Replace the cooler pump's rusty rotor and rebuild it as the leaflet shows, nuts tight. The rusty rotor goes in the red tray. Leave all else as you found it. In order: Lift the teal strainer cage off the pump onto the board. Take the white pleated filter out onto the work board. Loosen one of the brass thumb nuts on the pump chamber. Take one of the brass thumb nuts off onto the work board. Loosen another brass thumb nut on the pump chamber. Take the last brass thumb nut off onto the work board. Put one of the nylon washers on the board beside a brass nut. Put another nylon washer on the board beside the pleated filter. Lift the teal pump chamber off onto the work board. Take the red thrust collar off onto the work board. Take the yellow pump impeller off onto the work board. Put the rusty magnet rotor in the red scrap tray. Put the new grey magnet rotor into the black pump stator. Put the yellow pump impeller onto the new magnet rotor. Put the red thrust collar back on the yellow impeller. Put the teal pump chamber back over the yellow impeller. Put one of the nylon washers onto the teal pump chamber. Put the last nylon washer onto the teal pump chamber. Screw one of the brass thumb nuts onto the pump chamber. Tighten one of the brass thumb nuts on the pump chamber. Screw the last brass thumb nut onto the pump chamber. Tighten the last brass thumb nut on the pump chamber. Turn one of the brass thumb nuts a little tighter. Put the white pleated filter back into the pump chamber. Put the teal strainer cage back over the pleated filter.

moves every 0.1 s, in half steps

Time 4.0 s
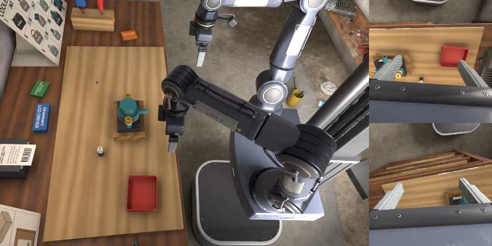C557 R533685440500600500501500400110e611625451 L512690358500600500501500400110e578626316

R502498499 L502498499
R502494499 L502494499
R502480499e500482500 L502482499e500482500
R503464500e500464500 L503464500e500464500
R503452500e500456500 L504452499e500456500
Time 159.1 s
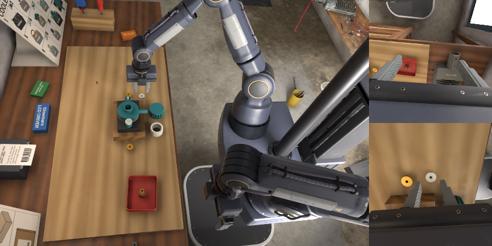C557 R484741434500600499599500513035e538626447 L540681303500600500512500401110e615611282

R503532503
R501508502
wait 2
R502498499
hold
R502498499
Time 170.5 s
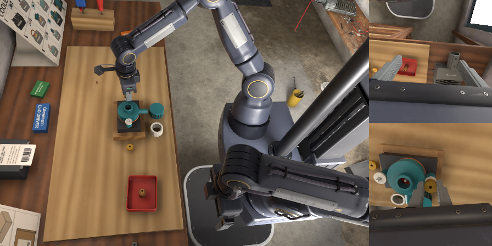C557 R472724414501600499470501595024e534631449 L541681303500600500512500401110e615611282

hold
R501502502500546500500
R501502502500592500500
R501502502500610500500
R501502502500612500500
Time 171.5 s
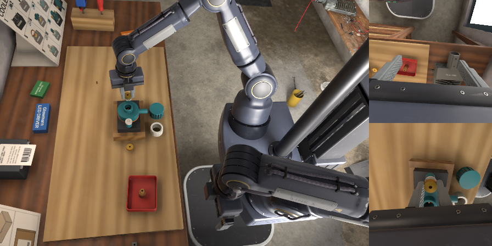C557 R472724414499600499599501516024e535625440 L541681303500600500512500401110e615610282

R501502502500612500500
R501502502500610500500
R501502502500614500500
R503502503500614500500
R503502503500612500500
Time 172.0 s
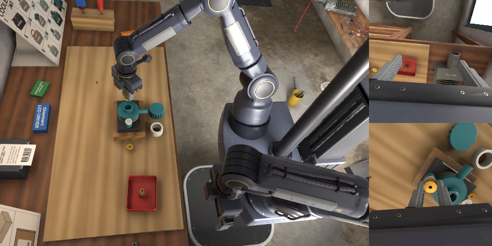C557 R472724414499600500563501423024e536622432 L541681303500600500512500401110e615610282

R503502503502612499500
R503502503502612499500
R503500503500614500500
R503500503500612500500
R503500503500612500500
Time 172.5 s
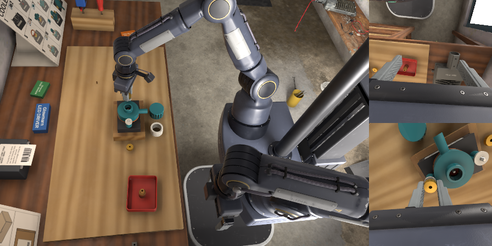C557 R472724414500600501464501407024e536620424 L541681303500600500512500401110e615611282

R503500503500610500500
R504500502500612500500
R503500500500612500500
R503500500500612500500
R503500500500612500500
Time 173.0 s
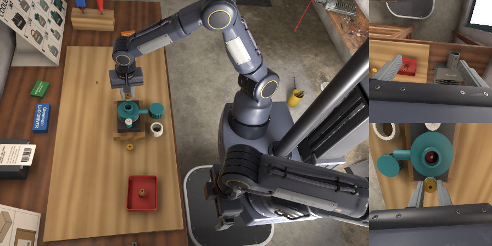C557 R472724414500600500401501485024e536619415 L541681303500600500512500401110e615611282

R503500500500610500500
R503500500500612500500
R503500500500612500500
R503500500500612500500
R503500500500610500500
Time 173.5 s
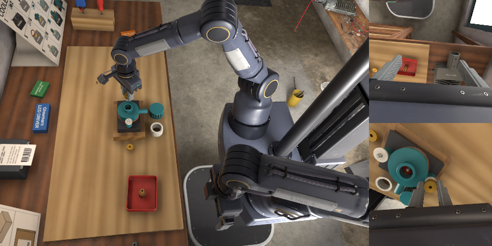C557 R472724414501600500439501579024e536620404 L541681303500600500512500401110e615611282

R503500500500610500500
R503500500500608500500
R503502500500602500510e492526436
R501500502500564500500
Re495512475
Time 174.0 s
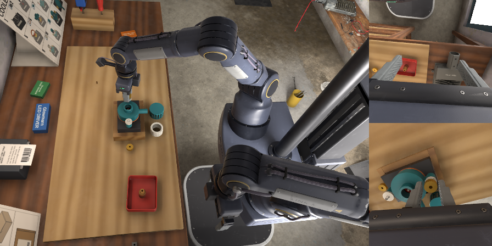C557 R472724414500600499515501599034e535624391 L541681303500600500512500401110e615611282

R501500502500502500500
R503500500500492500500
R501500502500452500500
R501498502500410500500
R501498502500394500500
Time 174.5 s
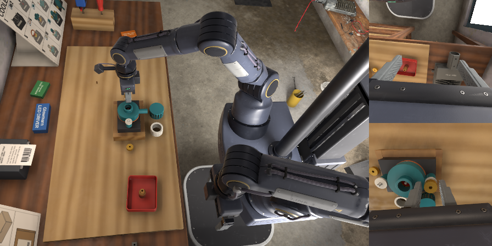C557 R472724414501600499470501595034e535623394 L541681303500600500512500401110e615610282

R501498502500390500500
R503498500500388500500
R501498502500390500500
R501498502500390500500
R501498502500388500500
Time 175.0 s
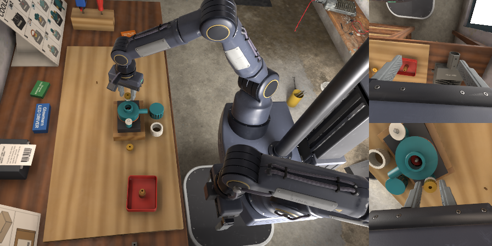C557 R472724414501600501402501521034e536620406 L541681303500600500512500401110e615610282

R503500500499392498500
R503500500499388498500
R501498502498388501500
R501498502498390501500
R503498500500388500500
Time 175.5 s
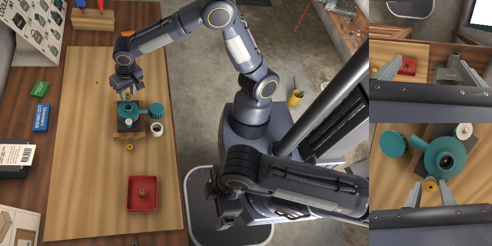C557 R472724415500600501435501424034e536619416 L541681303500600500512500401110e615610282

R502498499500388500500
R500498500500392500500
R501498502500390500500
R503498500500388500500
R503498500500390500500
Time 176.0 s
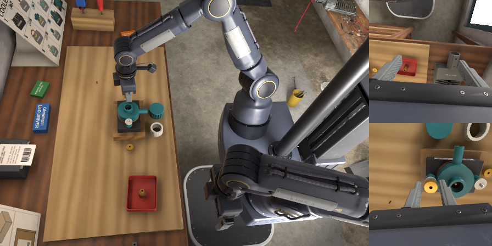C557 R472724415500600501534501406034e536620426 L541681303500600500512500401110e615610282

R500498500500390500500
R500500500500390500500
R503500500500390500500
R503498500500388500500
R503498500500392500500
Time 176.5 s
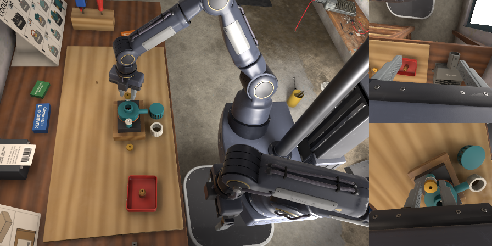C557 R472724415499600500598501482034e536622434 L541681303500600500512500401110e615610282

R502500499500388500500
R503500500500386500500
R503498500500390500500
R503498500500390500500
R500498500500388500500
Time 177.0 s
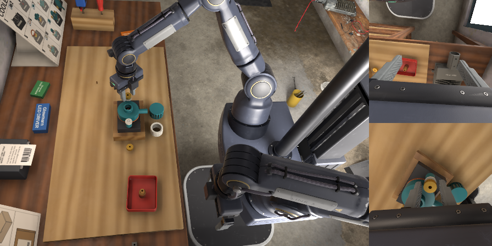C557 R473724415500600500563500578034e535626441 L541681303500600500512500401110e615610282

R500498500499390498500
R503498500499390498500
R503500500498388501500
R503500500498398501500
R503500500500438500500
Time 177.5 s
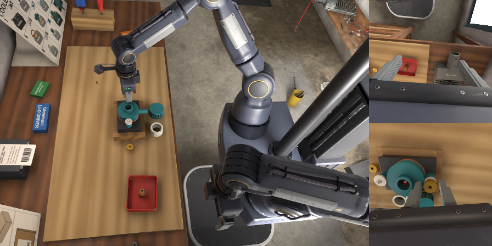C557 R473724415501600499470501595034e534630448 L541681303500600500512500401110e615610282

R503498500500478500500
R502498499
hold
R502498499500500500466
hold
hold
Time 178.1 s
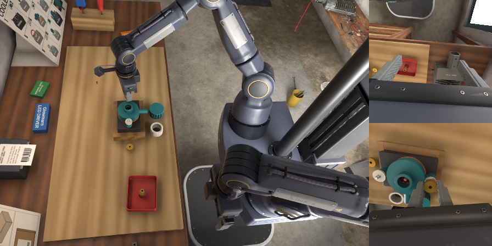C557 R473724414501600499466501594023e534630448 L541681303500600500512500401110e615610282

hold
R501498502500508500500
R501498502500548500500
R501498502500590500500
R501498502500610500500
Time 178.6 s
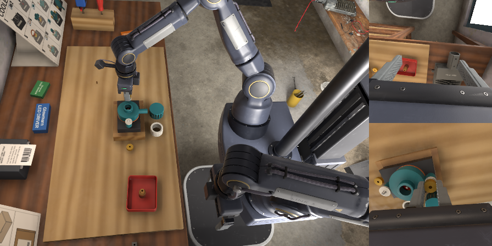C557 R473724414501600499511501599022e534629446 L541681303500600500512500401110e615610282

R501498502500612500500
R501498502500612500500
R501498502500614500500
R501498502500612500500
R501498502500612500500
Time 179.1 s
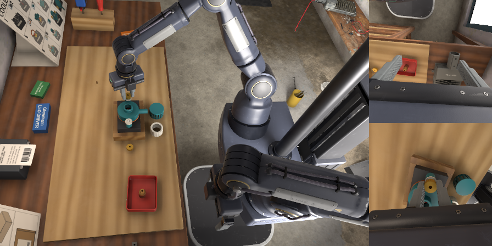C557 R472724414499600499593501538022e535625440 L541681303500600500512500401110e615610282

R501498502502612499500
R501498502502612499500
R501498502500612500500
R501498502500612500500
R501500502502612499500
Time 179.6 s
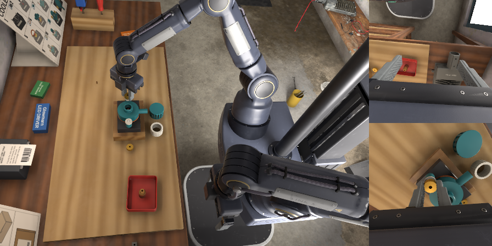C557 R472724414499600500578501437022e536622432 L541681303500600500512500401110e615610282

R501500502502612499500
R501498502500612500500
R501498502500612500500
R501498502500612500500
R501500502500612500500
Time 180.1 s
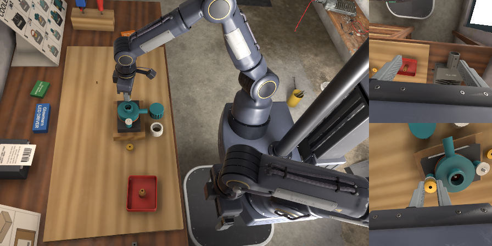C557 R472724414500600501483500401022e536620424 L541681303500600500512500401110e615610282

R501500502500612500500
R501500502500612500500e498498457
R503500500500612500500
R503500500502614499500
R503500500502610499500
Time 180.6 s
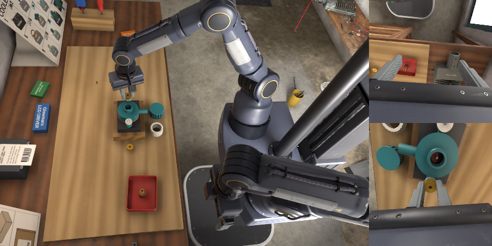C557 R472724414500600500405501468022e536619413 L541681303500600500512500401110e615610282

R503500500500612500500
R503500500500614500500
R503500500500610500500
R503500500500610500500
R503500500500612500500
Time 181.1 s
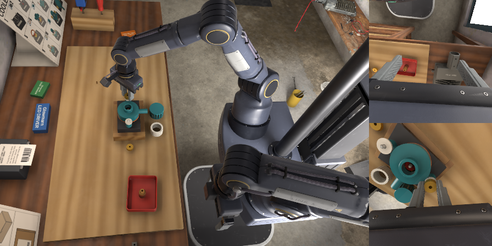C557 R472724414500600500427501568022e535621403 L541681303500600500512500401110e615610282

R503500500500612500500
R503500500499612498500
R503500500499612498500
R503500500500604497512e492528441
R501500502500564500500
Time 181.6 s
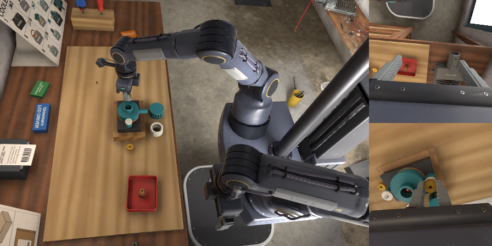C557 R473724414500600499517501599023e535625389 L541681303500600500512500401110e615610282

R501500502500520500500
hold
R501498502500492500500
R503498500500452500500
R503498500500410500500
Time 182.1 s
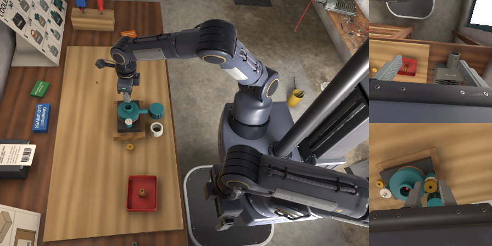C557 R473724414501600499496501600034e535625389 L541681303500600500512500401110e615610282

R501498502500392500500
R501498502500388500500
R501500502500388500500
R501498502500388500500
R501498502500388500500e501492536
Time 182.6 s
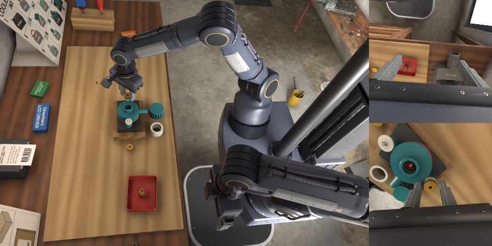C557 R472724415501600500411501545034e535621401 L541681303500600500512500401110e615610282

R503498500498386501500
R503500500500388500500
R501498502500388500500
R501498502500388500500
R501498502500390500500
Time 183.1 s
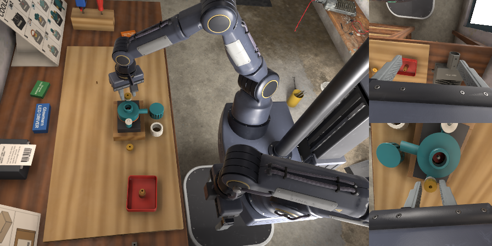C557 R472724415500600501418501443034e536619412 L541681303500600500512500401110e615610282

R503500500499386498500
R502498499499388498500
R501498502500390500500
R501498502500390500500
R503498500500390500500
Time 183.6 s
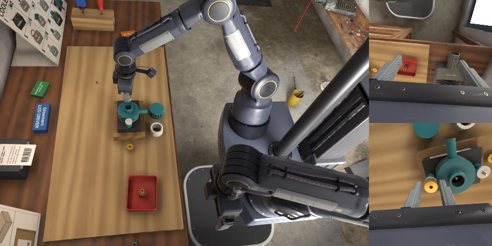C557 R472724415500600501510501401034e536620422 L541681303500600500512500401110e615610282

R502500499500386500500
R502500499498388501500
R500498500498390501500
R501498502500388500500
R503498500500390500500
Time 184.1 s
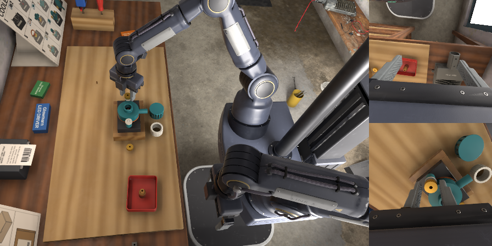C557 R472724415499600500592501461034e536622431 L541681303500600500512500401110e615610282

R503498500500390500500
R503500500500388500500
R502500499500388500500
R502498499500390500500
R503498500500386500500
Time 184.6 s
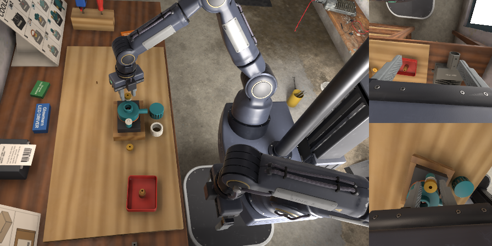C557 R472724414500600499579500561034e535624439 L541681303500600500512500401110e615610282

R501500502498386501500
R503500500498386501500
R503498500500390500500
R502498499500388500500
R500498500500396500500
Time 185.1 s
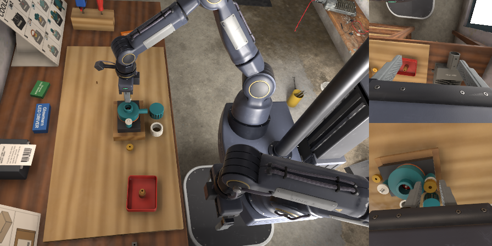C557 R472724414501600499484501599034e534628445 L541681303500600500512500401110e615610282

R501498502500434500500
R503498500
hold
hold
R503500500500500500466
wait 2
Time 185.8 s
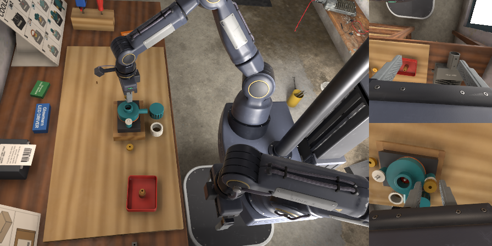C557 R473724415501600500466501594034e534630447 L541681303500600500512500401110e615610282

hold
hold
hold
R501498502500508500500
R501498502500548500500
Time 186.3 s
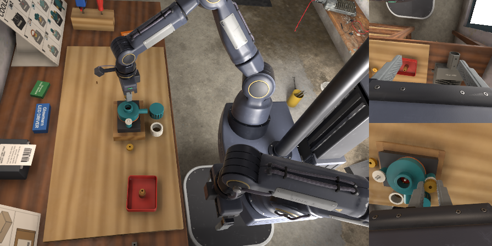C557 R473724414501600499466501594023e534630447 L541681303500600500512500401110e615610282

R500498500500590500500
R500498500501608502500
R500498500501612502500
R501498502500614500500
R501498502500610500500
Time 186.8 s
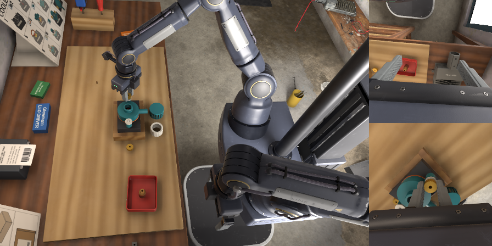C557 R473724414500600499561501579023e535626441 L541681303500600500512500401110e615610282

R501498502500612500500
R501498502500614500500
R501498502502612499500
R501498502502610499500
R501498502500614500500
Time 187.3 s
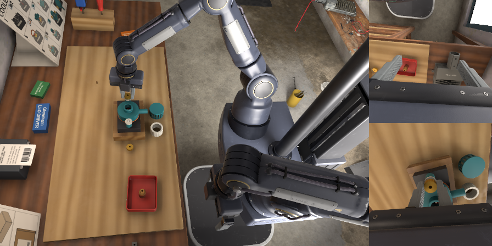C557 R472724414499600499599501485023e535623434 L541681303500600500512500401110e615610282

R501498502500612500500
R501498502502612499500
R503498503502612499500
R503498503500612500500
R503498503500614500500
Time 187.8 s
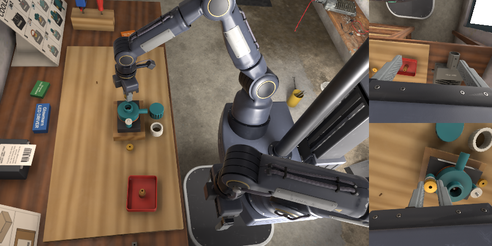C557 R472724414499600500534500406023e536620426 L541681303500600500512500401110e615610282

R503498503500614500500
R503498500502614499500
R503498500502610499500
R503498500500612500500
R503498500500612500500
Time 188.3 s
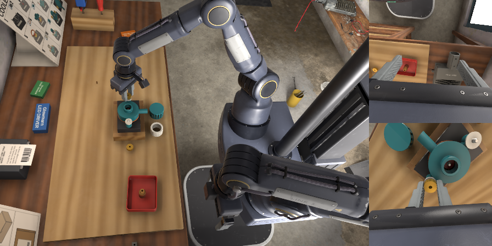C557 R472724415500600500433500426023e536619417 L541681303500600500512500401110e615610282

R503498500502612499500
R503498500502610499500
R503498500500612500500
R503498500500610500500
R503498500502610499500
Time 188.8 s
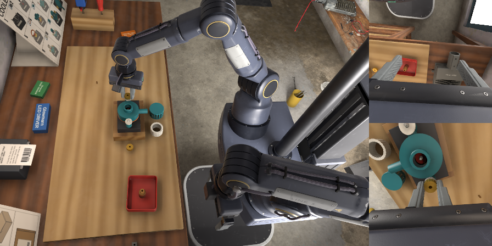C557 R472725415500600500403500524023e536620407 L541681303500600500512500401110e615610282

R503498500502610499500
R503498500500612500500
R503498500500612500500
R502498499500614500500
R500498500500612500500
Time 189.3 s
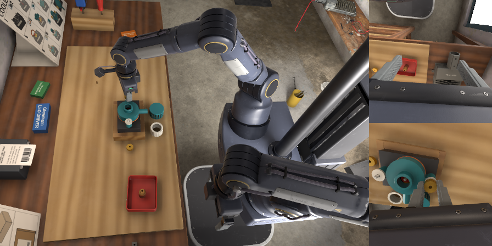C557 R473725414501600499474501597023e535623395 L541681303500600500512500401110e615610282

R501500502500606500511e494530437
R501498502500564500500
R501498502500522500500e496514477
hold
R503500500500492500500
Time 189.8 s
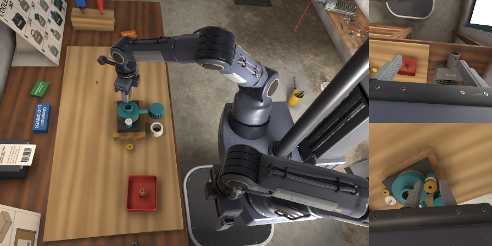C557 R472724414500600499524501597034e534627386 L541681303500600500512500401110e615610282

R503500500500452500500
R501500502500410500500
R501498502500392500500
R501498502500388500500
R501498502500388500500
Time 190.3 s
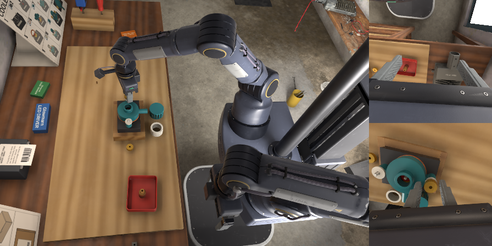C557 R472725414501600500449501586034e535623394 L541681303500600500512500401110e615610282

R501498502500392500500
R503498500498388501500
R503500500498390501500
R503500503500392500500
R501498502500390500500
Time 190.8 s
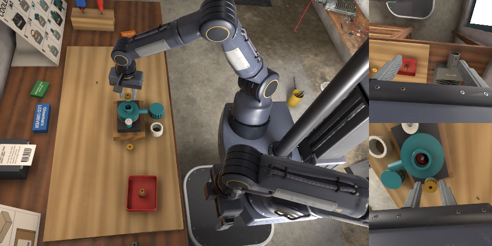C557 R473725415501600501400501499034e535620406 L541681303500600500512500401110e615610282

R501498502500390500500
R503498500500390500500
R503498500500392500500
R501498502500390500500
R501498502500390500500
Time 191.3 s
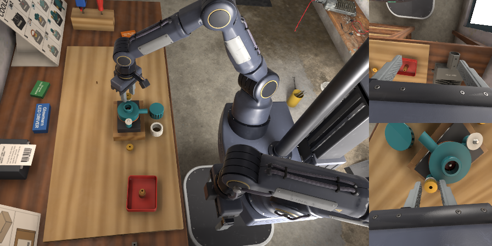C557 R473725415500600501443501418034e536619417 L541681303500600500512500401110e615610282

R502500499500388500500
R502500499500390500500
R501498502500398500500
R501498502500438500500
R503498500500478500500
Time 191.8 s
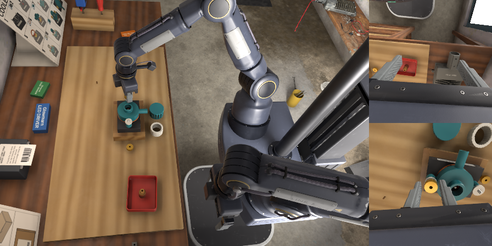C557 R472725415499600501539501408034e536620425 L541681303500600500512500401110e615610282

hold
hold
R500498500500500500466
hold
hold
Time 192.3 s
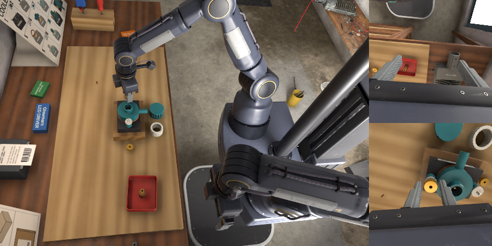C557 R472724415499600501541501409034e536620425 L541681303500600500512500401110e615610282

R503500500
hold
hold
R501500502500508500500
R501500502500548500500
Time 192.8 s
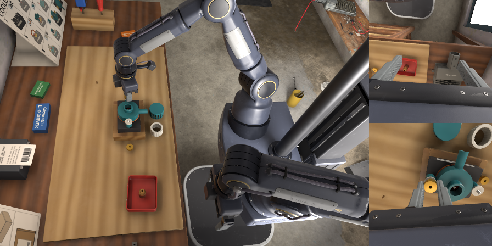C557 R472724414499600501534501406024e536620425 L541681303500600500512500401110e615610282

R501500502500588500500
R501500502500606500500
R503500500500612500500
R503500500500612500500
R503500500500610500500e499500456
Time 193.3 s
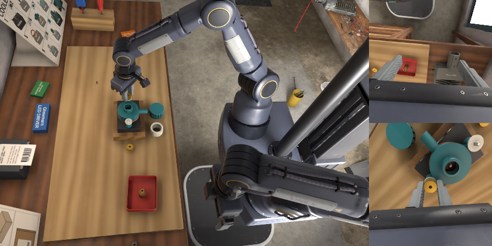C557 R472724415500600501438501422024e536620417 L541681303500600500512500401110e615610282

R503500500500610500500
R503500500500610500500
R503500500500610500500
R503500500500610500500
R503500500502612499500
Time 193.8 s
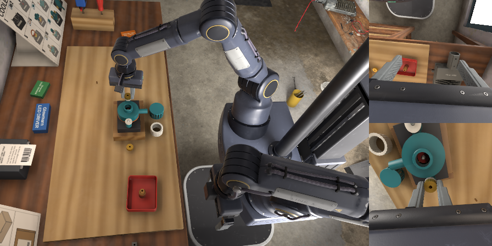C557 R472724415501600500401501516024e535620406 L541681303500600500512500401110e615611282

R503500500502612499500
R503500500500608500500
R503500500500608500500
R503500500500610500500
R503500500500610500500
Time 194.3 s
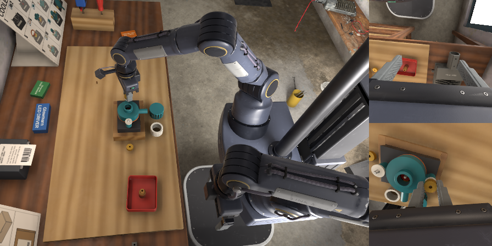C557 R473725414500600499466501594024e535623394 L541681303500600500512500401110e615611282

R503500500500610500500
R501500502500600500510e493528451
R501500502500562500500
hold
R501500502
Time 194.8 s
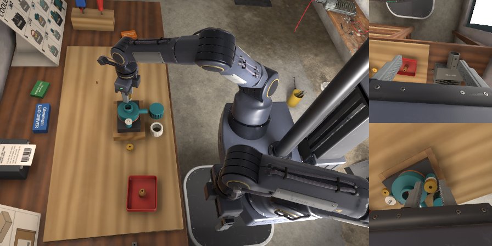C557 R472725414500600499524501597034e534628385 L541681303500600500512500401110e615611282

hold
hold
R503476500500486500500
R503454497500466500500
R504448486500434500500
R507456471500404500500
